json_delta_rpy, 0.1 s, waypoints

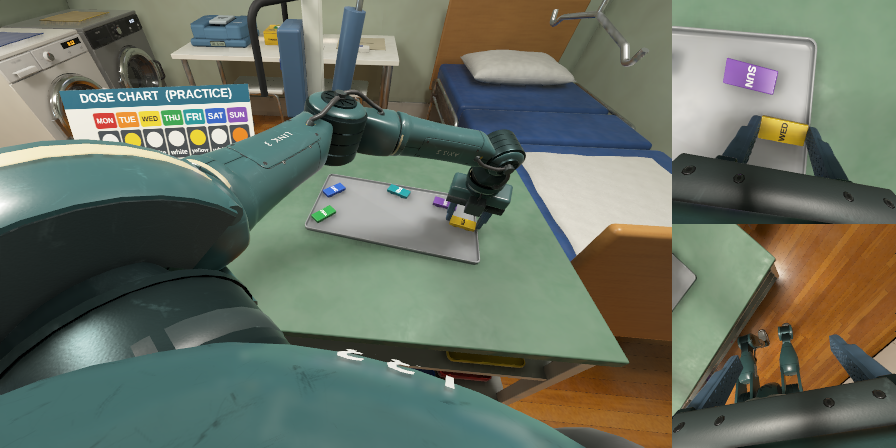R 375 -180 345, 0 0 -100, 0 -100 0, 110. L 623 163 29, 20 6 -98, 34 -94 1, 57. Base. Head 45 47. Camera 86 56 498, 48 48 -73, 71 -71 0

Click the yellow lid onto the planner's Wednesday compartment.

{"right": {"position": {"x": -0.3, "y": 0.1, "z": 0.0}}, "left": {"position": {"x": -14.1, "y": 14.2, "z": 40.0}, "rotation": {"roll": -0.3, "pitch": 0.2, "yaw": 0.1}, "grip": 0.43}, "base": {"forward": -0.5, "left": -0.1, "turn_left": 0.0}, "head": {"pan": -0.2, "tilt": -0.1}}
